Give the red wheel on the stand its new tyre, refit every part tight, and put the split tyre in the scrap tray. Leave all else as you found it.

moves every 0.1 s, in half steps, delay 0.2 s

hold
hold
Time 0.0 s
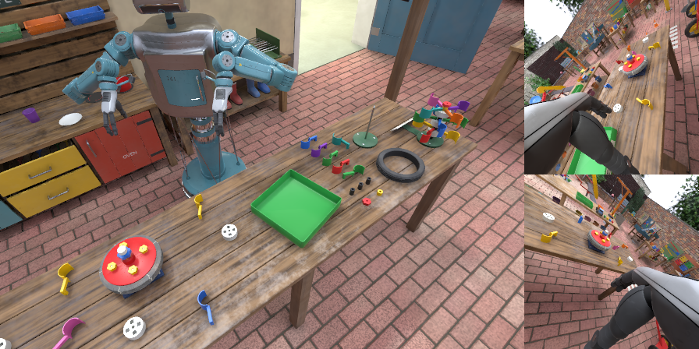C546 R342672496500600500493500400096t515488623i524605624m506606625e283659542 L454663477500600500507500600096t515512623i521394624m504394625e515646531

Ri501500500
Ri502500500m501500500
Rm502500500
Rm502500500
hold
Ri501500500
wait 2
Lm500502500
Li498500500m500519499
Li496500500m500544485
Li495500500m501555462
Lm502541456
Li498500500m502517469
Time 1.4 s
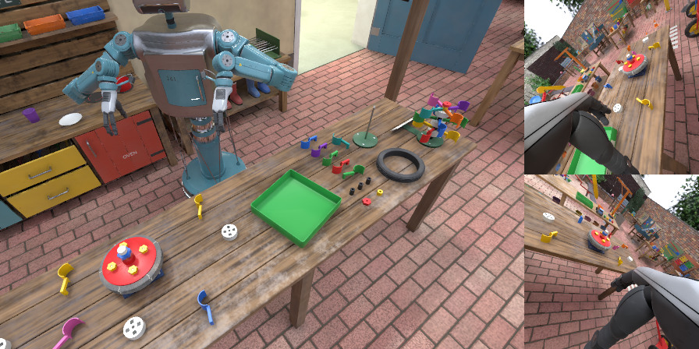C546 R342672496500600500493500400096t515488623i524605624m506606625e283659542 L454663477500600500507500600080t515512623i517394624m504439609e515646531

hold
Lm500501494
Ri500498501 Li500501500m500500496
R509502491500498500500t500505501i500491501m500494500e502496492 L488504497500500502500t500494501i500506501m500500497
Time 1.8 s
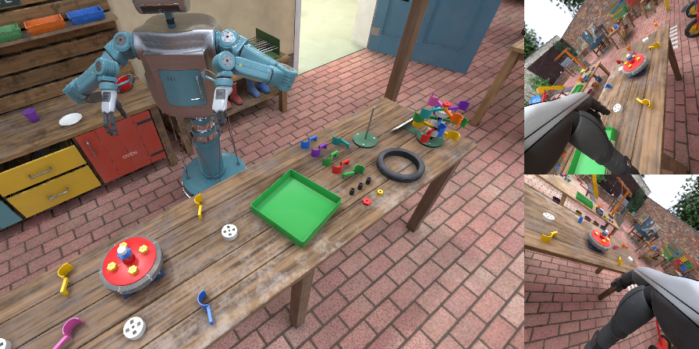C546 R342672496500600500493500400096t515488623i524605624m506606625e283659542 L454663477500600500507500600072t515512623i516395624m506456578e515646531

R522506475500494500500t500511501i500486501m500488500e507488482 L470512496502502506500t500489501i500511501
R537512454500490500500t500512501i500488500m500488500e522492469 L444524491501504510500t500488501i500514501
R552518437500486500500t500513500i500490500m500488500e541502458 L421532485501506512500t500487500i500514500
R562522428500484500500t500512500i500489500m500488500e551508455 L407538484501508516500t500488500i500513500
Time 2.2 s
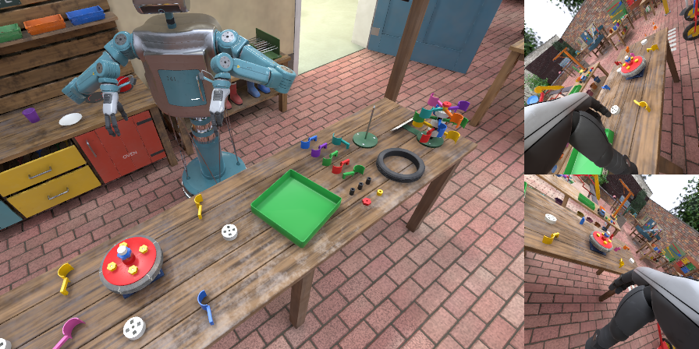C546 R346673491500600500496500400081t515498624i524592626m506596625e285657539 L448665477496600500508500600056t515502624i516406625m506456575e512648529

R565522424500484500500t500512500i500489500m500488500 L401542484503508518500t500487500i500513500
R556518435498486500500t500512500i500489500m500488500 L399542484503508518500t500487500i500513500
R541514452498488498500t500511500i500489500m500488500 L399540484501508518500t500489500i500506500
R524508471t500510500i500494500m500495500 L401540484501508518500t500491500i500505500
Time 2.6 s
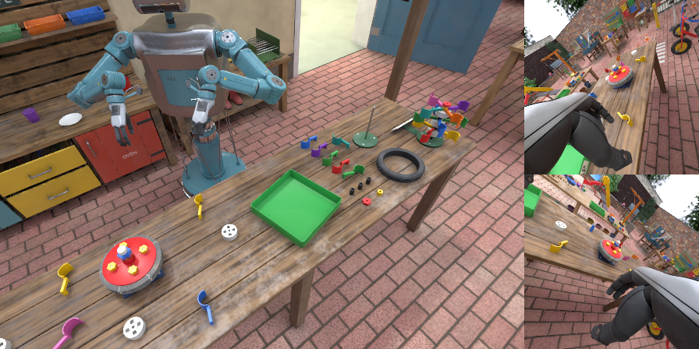C546 R359678476499600501507501400053t515512624i524579626m506581625e297659529 L427674473484599503514499599032t515487624i516423625m506456575e500657521

Rt500502500i500496500m500495500 L405540484501508518500t500498499i500505499m500500499
Rt500503500m500497500 L421534487501506514500t501484496i502521495m500500497
Rt500503499i500497499m500497499 L440524490501504510500t500498500i500501500m500501500
Rt501515497i499492498m500493498 L464514494500504508500t501489498i501508498m500500499
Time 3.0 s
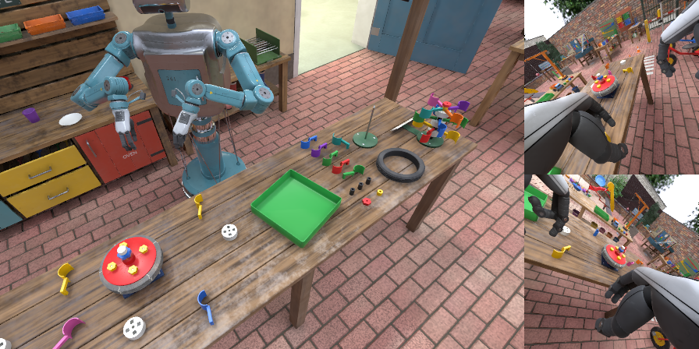C546 R362679472500600500510500401038t515520625i524572626m506573625e299659528 L407682470473596506519500598017t516477623i516434624m506456573e487664517

Rt500502500i500499500m500499500 L486506497500502504500t499506502i498490503m500500501
Rt501509498i500497499m500495499
Rt499494501i500505501m500503501 Lm500500501
Li500498500
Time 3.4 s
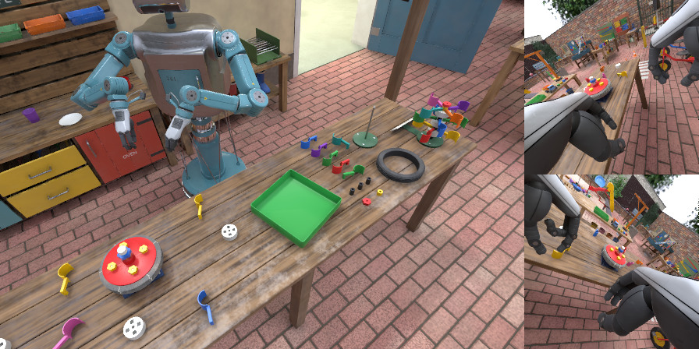C546 R362679472500600500510500401026t516528623i524568625m506569624e299659528 L402683469470595507521500598016t515475624i515431626m506457574e484666517

Ri500504501 B501498501
B505494505
B511489511
B516484517
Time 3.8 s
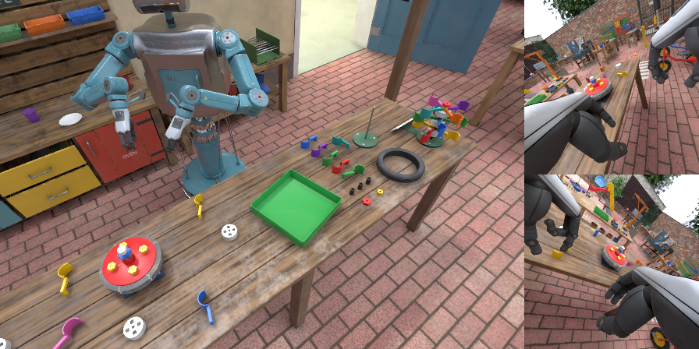C546 R362679472500600500511500401033t515523624i523571625m506572625e298659527 L402683469470595506520500598020t515478625i515429626m506457574e484666517

B521478522
B526473526
L498500500 B530468531
B534464535
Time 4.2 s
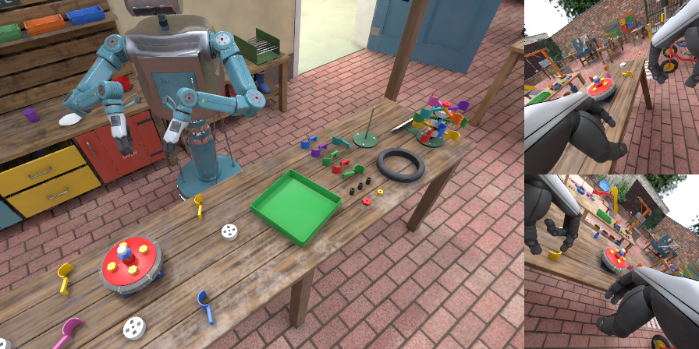C546 R360679461500600500517500401034t515523624i523571625m506572625e294659512 L401683461469595504514500599020t515478625i515429626m506457574e479666514

B538461539
B542458542
B545455545
B547453548
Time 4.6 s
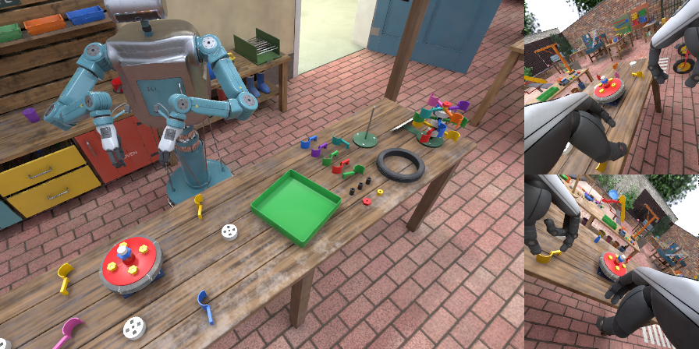C546 R359679442500600500529500404034t515523624i523571625m506572625e287659485 L399683447469595501502500600020t515478625i515429626m506457574e471666509

B549451549
B550450550
B550450550
B550451551
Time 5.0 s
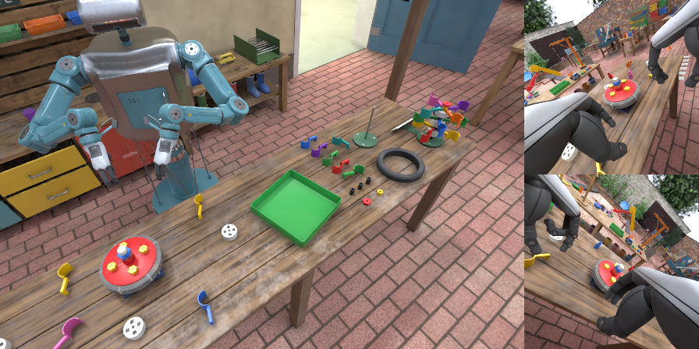C546 R361679417500600500542500409034t515523624i523571625m506572625e283659449 L399683428469595496487500599020t515478625i515429626m506457574e462666500

B549451550
R502500500 B548452548
B546454546
B544456544
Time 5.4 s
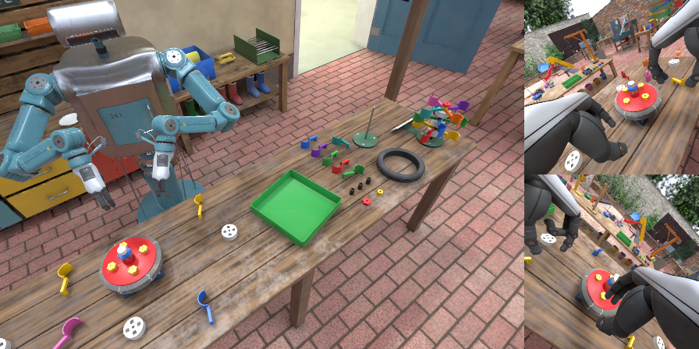C546 R366679393500600500556500417034t515523624i523571625m506572625e285659413 L403683409470595491472500596020t515478625i515429626m506457574e454666490

B540459542
B537462538
B533466534
B529470529
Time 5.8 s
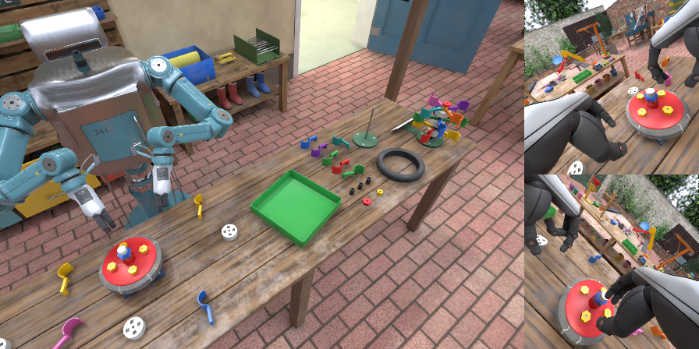C546 R374679373500600500566500425034t515523624i523571625m506572625e291659382 L408683394472595488460500592020t515478625i515429626m506457574e448666481

B524475525
B519480520
B514485515
B508491509
